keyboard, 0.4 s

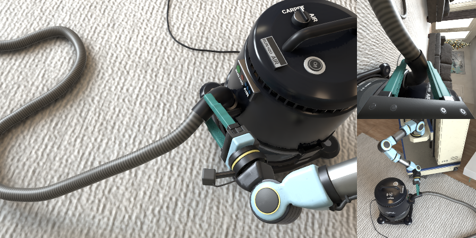R 89 598 312, -41 27 87, 2 -95 31, 47. Camera 896, 4 90 43, 100 -4 0

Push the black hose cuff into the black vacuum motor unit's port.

> a1 r1 w2 k2 j4 x9
